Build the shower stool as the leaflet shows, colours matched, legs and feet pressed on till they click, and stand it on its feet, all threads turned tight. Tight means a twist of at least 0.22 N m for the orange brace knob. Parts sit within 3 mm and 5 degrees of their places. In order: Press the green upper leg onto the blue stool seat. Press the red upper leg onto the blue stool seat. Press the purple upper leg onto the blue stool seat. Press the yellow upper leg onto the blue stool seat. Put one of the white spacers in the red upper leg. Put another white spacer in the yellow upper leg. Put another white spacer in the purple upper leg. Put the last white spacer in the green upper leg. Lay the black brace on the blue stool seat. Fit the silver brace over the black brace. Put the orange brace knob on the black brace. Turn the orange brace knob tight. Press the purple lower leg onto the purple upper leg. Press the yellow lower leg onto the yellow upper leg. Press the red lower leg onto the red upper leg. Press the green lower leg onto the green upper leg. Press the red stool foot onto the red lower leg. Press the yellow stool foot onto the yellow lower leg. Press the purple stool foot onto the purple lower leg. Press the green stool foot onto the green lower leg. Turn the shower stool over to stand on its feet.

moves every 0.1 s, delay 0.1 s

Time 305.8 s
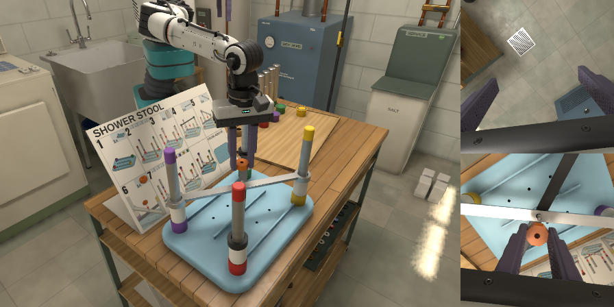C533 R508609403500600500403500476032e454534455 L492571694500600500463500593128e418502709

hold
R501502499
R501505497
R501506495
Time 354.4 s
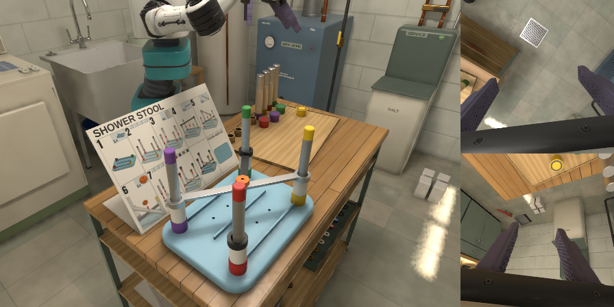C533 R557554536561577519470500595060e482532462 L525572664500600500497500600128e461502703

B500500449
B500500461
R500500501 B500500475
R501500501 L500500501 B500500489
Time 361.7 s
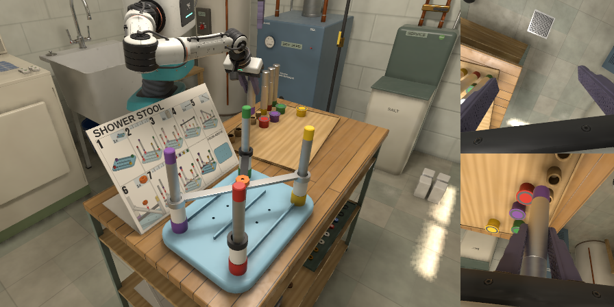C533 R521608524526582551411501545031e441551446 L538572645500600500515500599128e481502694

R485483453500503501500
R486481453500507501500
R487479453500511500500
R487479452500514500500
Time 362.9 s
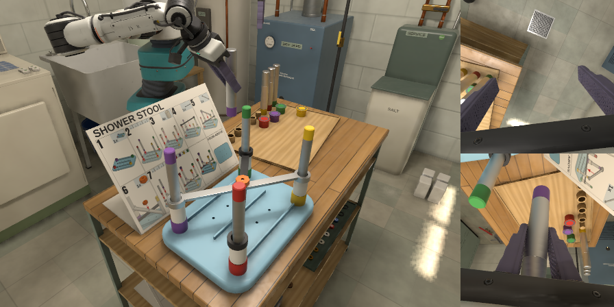C533 R503580462549581532446500584031e397541450 L537571645500600500515500599128e481502694

R485478453500516500500e490502504
R483480452500516500500
R482482452500516500500
R481484452500516501500
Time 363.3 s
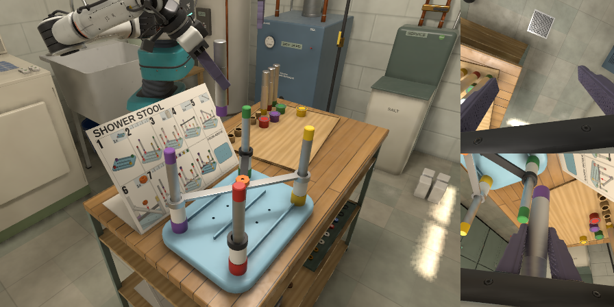C533 R496570441555581519467500595031e393541452 L538571645500600500515500599128e481502694

R480486452499516501500
R479487451499516500500
R477488451499516500500
R477490451499516500500
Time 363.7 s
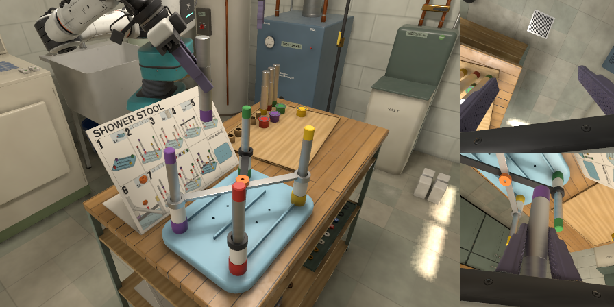C533 R487564420557582506491500600031e391540453 L538572645500600500515500599128e481502694

R477493451499515500500e505500497
R476494452500514500500
R478496456500511500500
R481498463499507500500
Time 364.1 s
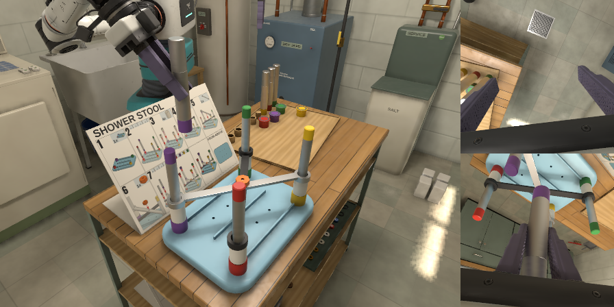C533 R476560398557582493513499599031e393540452 L538571645500600500515500599128e481502694

R488501475
R494504487499501501500
R498503495
hold
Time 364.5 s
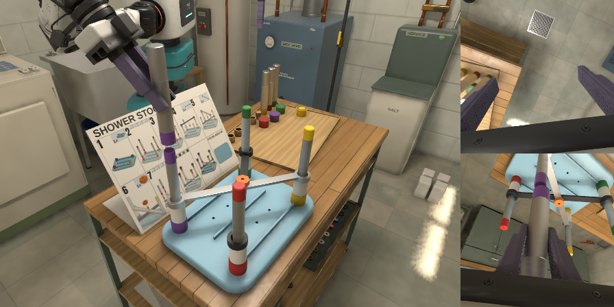C533 R470560387556582489520499598031e396539451 L537572645500600500515500599128e481502694

hold
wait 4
R501499500
hold
hold
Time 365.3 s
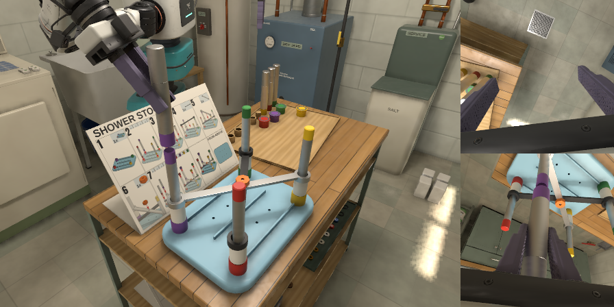C533 R470560386556582489520500598031e396539451 L537572645500600500515500599128e481502694

hold
R500503500
R500506500500500499500
R500507500
R500507500
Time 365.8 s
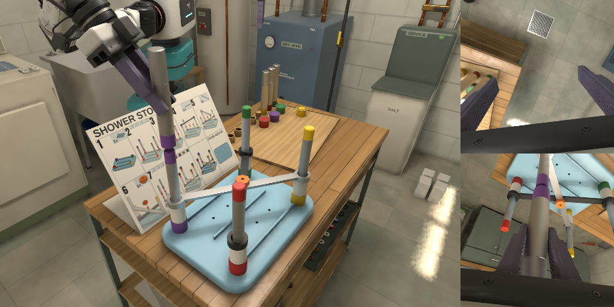C533 R470562386557582489520500598031e395539451 L538572645500600500515500599128e481502694

R500508500
R499509500
R499511500
R501515500
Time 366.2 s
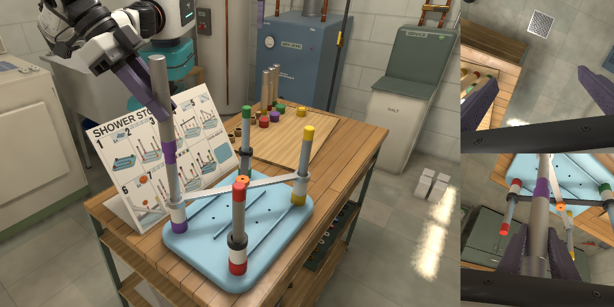C533 R470565386557582489520500598031e394540452 L538572645500600500515500599128e481502694

R501520500
R500525500
R500531501
R500536500
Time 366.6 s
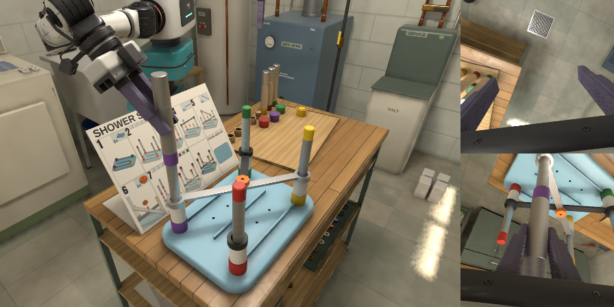C533 R470574386557582489520500598031e391541453 L537572645500600500515500599128e481502694

R500538500
R500537500
R500529500
R500521500
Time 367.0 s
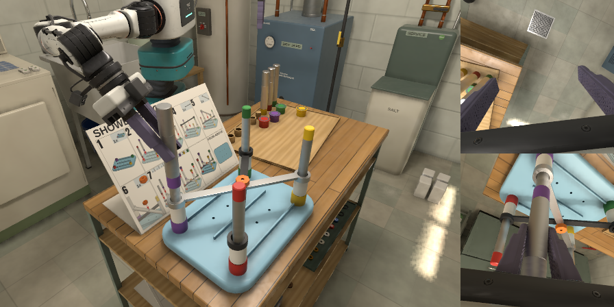C533 R470591386557581489520500598031e388543455 L537571645500600500515500599128e481502694

R500516500
R500513500
R500507500
R500503500
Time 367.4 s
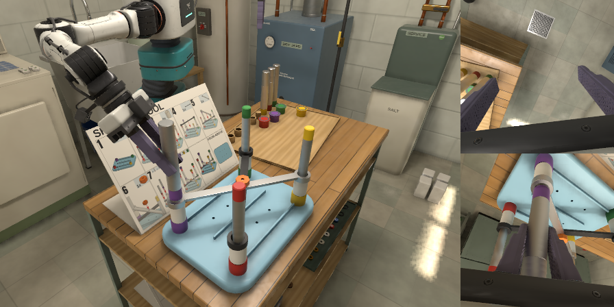C533 R470599386557581489520500598031e388544455 L537572645500600500515500599128e481502694

R500508500
R500513500
R500517500
R500520500
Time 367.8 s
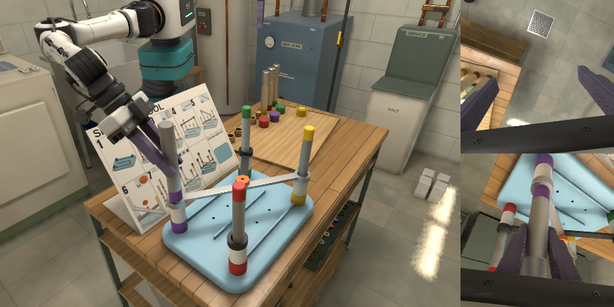C533 R470599386558581488520500598031e388544455 L537572645500600500515500599128e481502694

R500520500
R500516500
R499509500
R500503500
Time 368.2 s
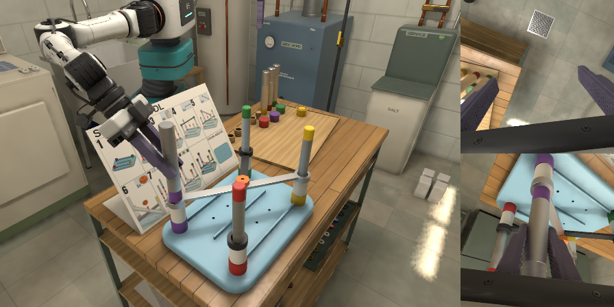C533 R470600386559580488520500598031e387545455 L537572646500600500515500599128e481502694

R500499500
R500496500
R500495500500501502500
hold
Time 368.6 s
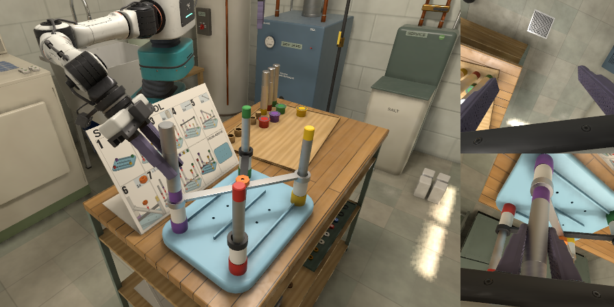C533 R470600386558581489519500598031e387545455 L537572645500600500514500599128e481502694

hold
hold
R500499501500500500500
hold
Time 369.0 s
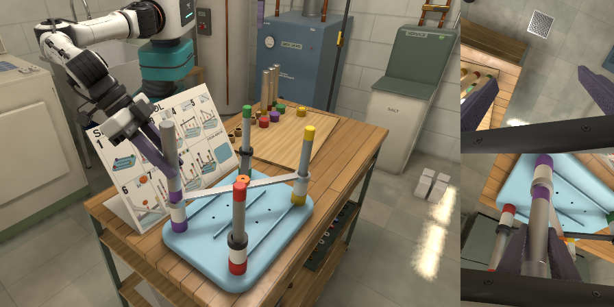C533 R471600386557581489519500598031e388544455 L538571645500600500515500599128e481502694

R500498501
hold
R500498501500500500514
hold
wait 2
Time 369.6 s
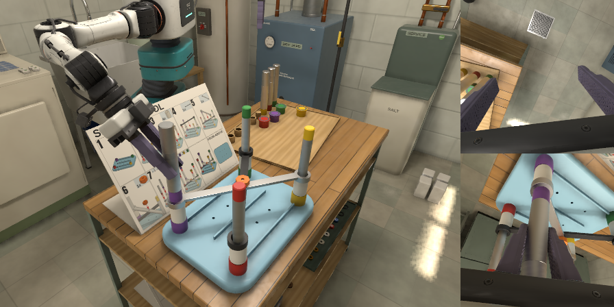C533 R470600386558581489519500598031e387545455 L537571645500600500515500599128e481502694

hold
hold
hold
hold
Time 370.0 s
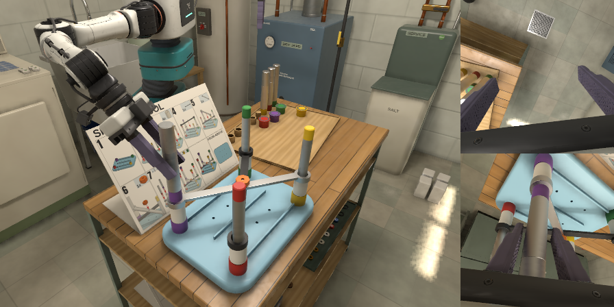C533 R471599387558581489519500598045e388544455 L538572645500600500514500599128e481502695

hold
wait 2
R500500500500501501500
R499500499
hold
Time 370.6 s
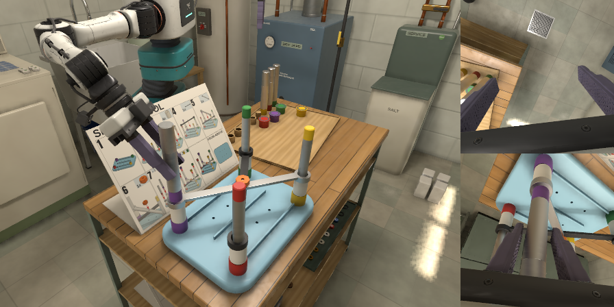C533 R470600387557581489520500598045e387544455 L537572645500600500515500599128e481502694

hold
hold
R496493501
R490483502500500500508
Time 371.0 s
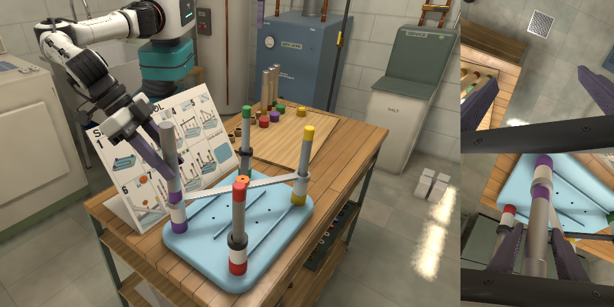C533 R470599386557582489520500598045e388544455 L538572645500600500515500599128e481502694

R482473503
R476466506
R475462512500497500500
R478462519500494500500
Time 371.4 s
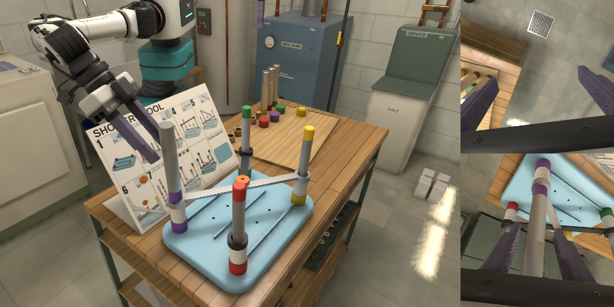C533 R462587389557582488520500598053e383542458 L537572645500600500515500599128e481502694

R487469529500492499500
R496479537500490499500
R507491545501488499500
R516501550501486499500
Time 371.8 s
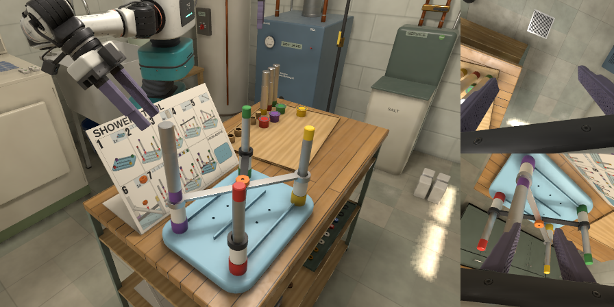C533 R457575402558581495507501600053e376541463 L537572645500600500515500599128e481502694

R521507551501485499500
R523510550501485499500
R525511549501486498500
R525511548501486498500
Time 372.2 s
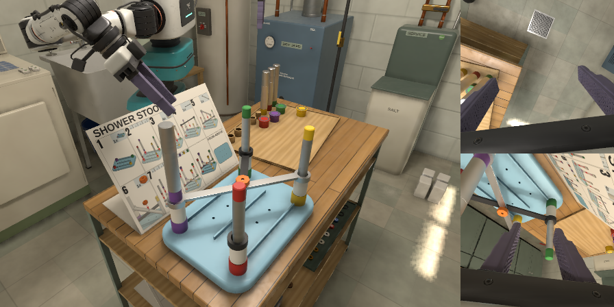C533 R466578424559580508486501599053e372543467 L537572645500600500515500599128e481502694

R525510548501486499500
R526509549501486499500
R525508549501486498500
R524508549501486498500e510504492
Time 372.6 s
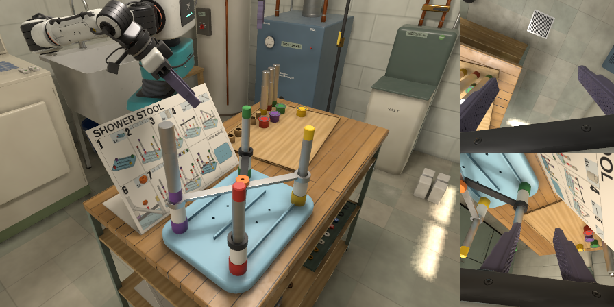C533 R478582445558579521466500594053e373544466 L538572645500600500515500599128e481502694

R524508548501486499500e514504488
R524508548501486499500e518501486
R523508548501486499500e519501486
R523508548501486499500
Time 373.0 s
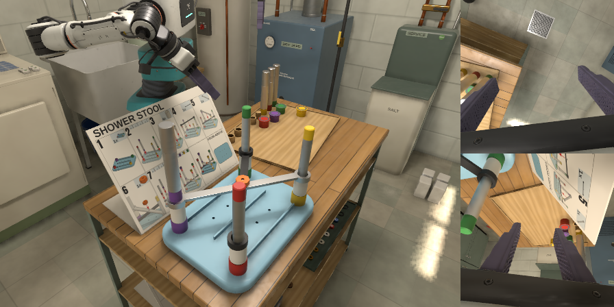C533 R488586467553578533447500585053e379546461 L538572645500600500515500599128e481502694

R523509548501486499500
R523510548501487499500
R523510548501487499500
R522510548501486499500
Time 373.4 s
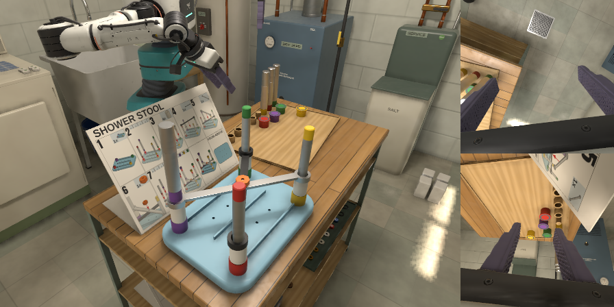C533 R499590488546577544430500572053e391544453 L538572645500600500515500599128e481502694

R522511547501487499500
R522511547501488499500
R523512546501490499500
R523513545501493499500
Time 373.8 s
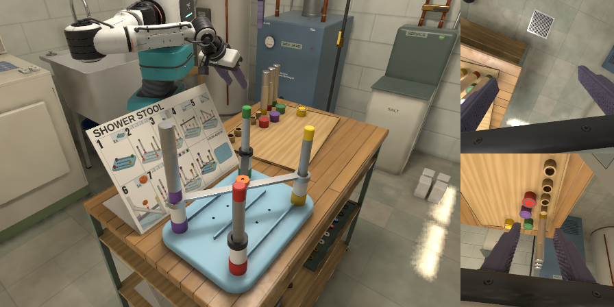C533 R509595509537576553418500557053e411544446 L537572645500600500515500599128e481502694

R523514545
R524514545
R524515544e552502505
R525516543
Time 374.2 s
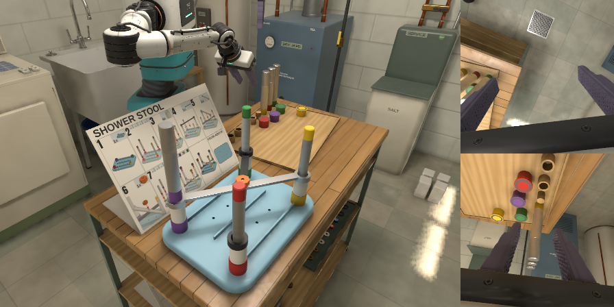C533 R519601529534576556415500552053e433546445 L537571645500600500515500599128e481502694

R525517542
R523519542
R522520537
R519519531
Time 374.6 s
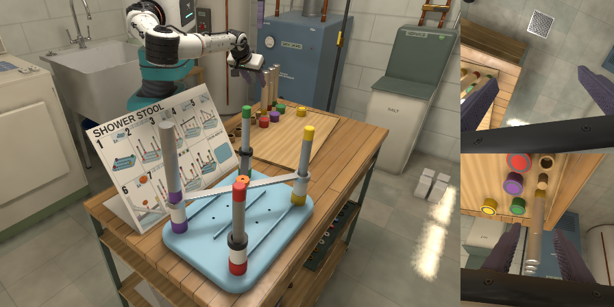C533 R529609548534576556415500552053e457549451 L538571645500600500515500599128e481502694

R513516521
R508511511
R505506503
R502502500
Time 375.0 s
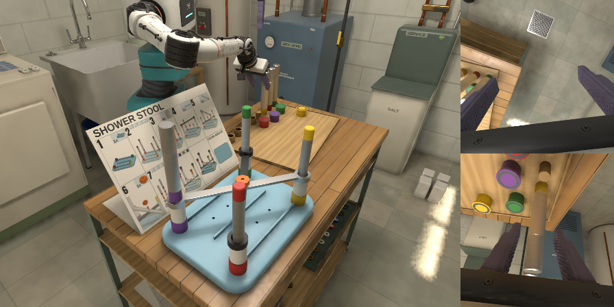C533 R534615557535576556415500553053e468553458 L538572645500600500515500599128e481502694

hold
hold
hold
R502506504
R504512509500499500500
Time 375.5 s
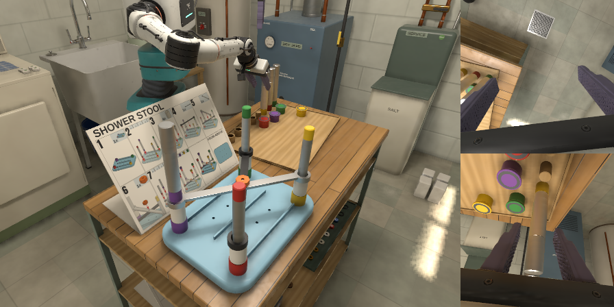C533 R534616556535575556415500553053e468553458 L537571645500600500515500599128e481502694

R506516512
R507518514
R508519514e515508514
R509518513
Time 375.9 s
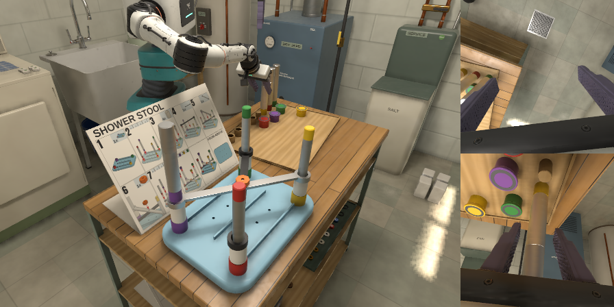C533 R537623562534576556415500552053e473557462 L537572645500600500515500599128e481502694

R508515512
R505513509
R503507505
hold
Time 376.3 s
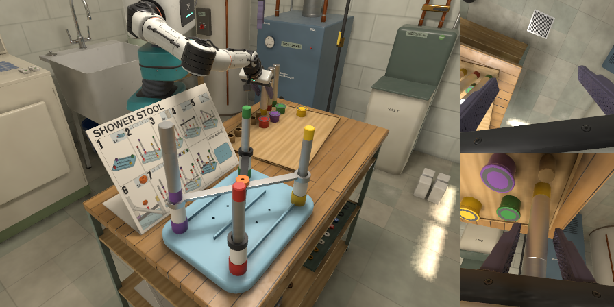C533 R540630567534576556415500552053e478560467 L538572645500600500515500599128e481502694

hold
R499499500500500500460
R500500500500500500460
R500500500500500500460
R500500500
R500500500500500500460
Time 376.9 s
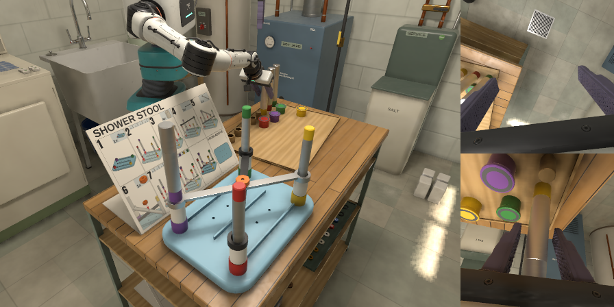C533 R540630567534575556415500552041e478560467 L537572645500600500515500599128e481502694

hold
hold
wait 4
R500492500
R500483500
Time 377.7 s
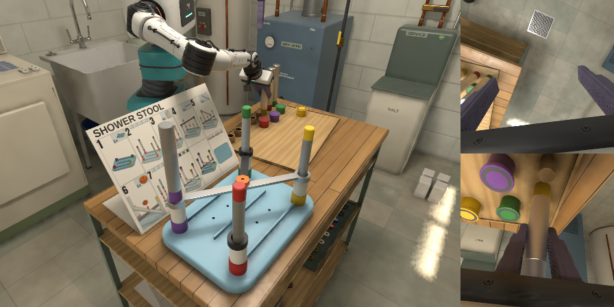C533 R540630567534576556415500552031e478560467 L537572645500600500515500599128e481502694

R500476500
R500475499
R499478494
R500481486
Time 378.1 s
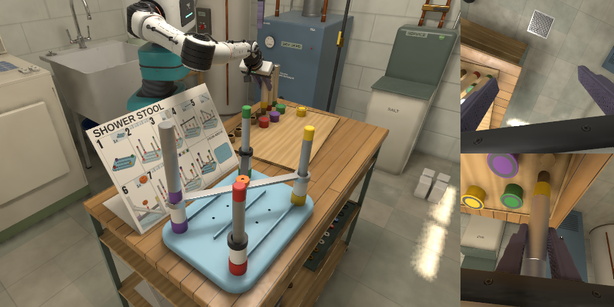C533 R540619566535575556415500552031e478556466 L538572645500600500515500599128e481502694

R500479474
R501475464e476484479
R501472458e472485479
R501472456e472486481
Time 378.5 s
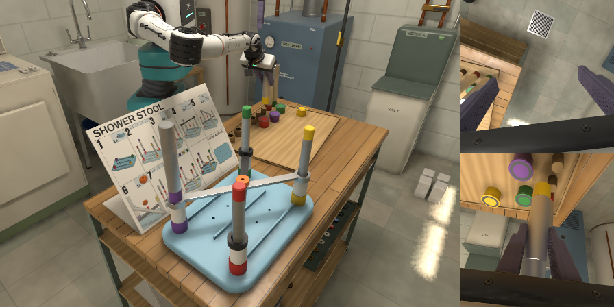C533 R540610554535575556415500552031e471551459 L538572645500600500515500599128e481502694

R503471455500501500500
R505471455500504500500
R507469455500508500500
R508469455500511500500
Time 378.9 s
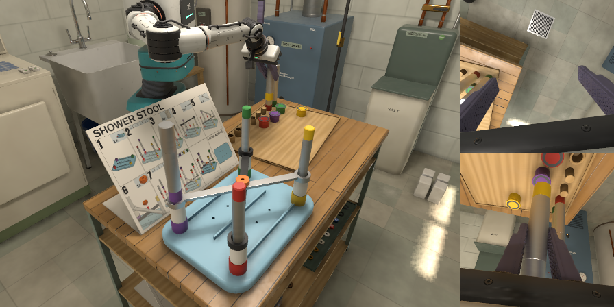C533 R541597534537575555417500556031e458546452 L538571645500600500515500599128e481502694

R509468456500512500500
R510469456500512500500
R511469456500512500500e486491496
R512469455500513500500e488489497
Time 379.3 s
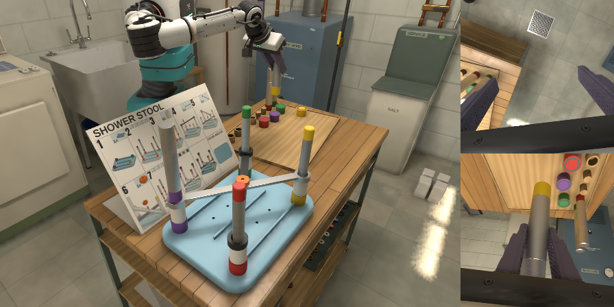C533 R545583514546575547428500570031e449543448 L538572645500600500515500599128e481502694

R512471454499513500500
R511474453499512500500
R510476451500513500500
R509477449500513500500
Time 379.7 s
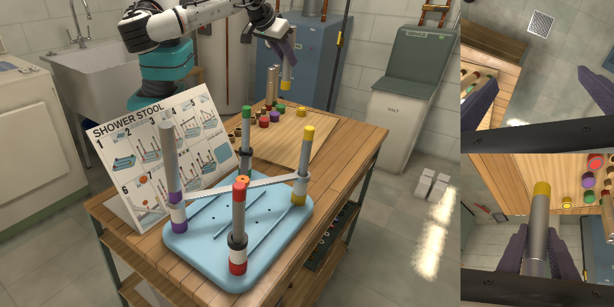C533 R550570494554575538443500582031e444539447 L538572645500600500515500599128e481502694

R507481448500513500500
R506484447500513500500
R504487446499513500500
R503489445499512500500e495495500
